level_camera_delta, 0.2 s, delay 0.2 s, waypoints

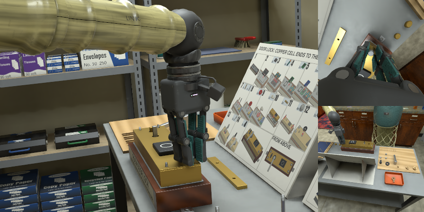R 36 278 841, 0 100 0, -85 0 -53, 19. Camera 381, -2 21 98, 100 8 0

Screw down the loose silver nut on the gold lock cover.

R500500500500405500500
